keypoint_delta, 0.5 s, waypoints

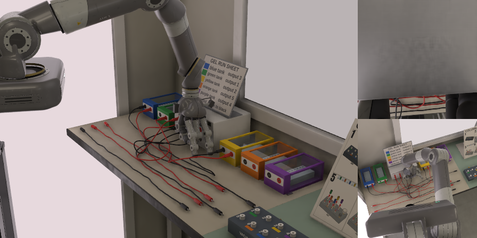R 24 783 1762, -4 99 -10, 49 -7 -87, 0, tips 0 -13 158, 30 95 176, 0 9 160, -30 95 176. Base. Camera 1590, -1 36 93, 100 1 0

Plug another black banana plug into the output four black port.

R500496499511501505510501504t500505497i500500500m500491495r500500500 B500500500
